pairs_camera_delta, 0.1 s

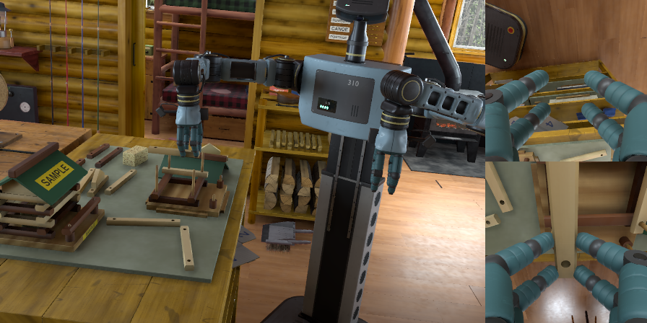R -145 -30 1370, 1 94 34, 11 -34 94, 16, tips 19 -17 129, 19 15 129, -19 15 129, -19 -15 129. L 320 49 1112, -8 94 34, -22 31 -92, 32, tips 19 24 131, 19 -24 131, -19 -24 131, -19 24 131. Base. Camera 629, 8 -94 -34

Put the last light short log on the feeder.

R: position x=+5 y=+23 z=-13 rotation rx=-0.6 ry=-0.7 rz=-0.3 grip=-15 thumb thumb_x=+0 thumb_y=+12 thumb_z=-5 index index_x=+0 index_y=-18 index_z=-8 middle middle_x=+0 middle_y=-18 middle_z=-8 ring ring_x=+0 ring_y=+19 ring_z=-8 | L: position x=+0 y=+0 z=+0 rotation rx=+0.1 ry=+0.0 rz=+0.0 grip=-1 thumb thumb_x=+0 thumb_y=+0 thumb_z=+0 index index_x=+0 index_y=+0 index_z=-1 middle middle_x=+0 middle_y=+0 middle_z=+0 ring ring_x=+0 ring_y=-1 ring_z=-1 | base forward=+0 left=+0 turn_left=+0.0
